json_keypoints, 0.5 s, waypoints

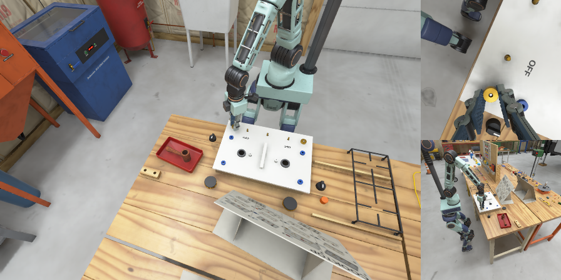R 338 -164 947, -1 0 -100, 77 64 -1, 24. Base. Camera 940 -48 1717, -52 -22 -82, -29 95 -6
{"arm": {"points": [339.5, -164.0, 1067.4, 321.5, -177.8, 947.6, 355.1, -150.0, 947.3]}, "base": [0.0, 0.0, 0.000]}

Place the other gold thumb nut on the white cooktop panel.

{"arm": {"points": [336.2, -168.4, 1065.4, 319.6, -181.2, 945.5, 350.8, -155.5, 945.3]}, "base": [-0.1, -0.2, 0.000]}
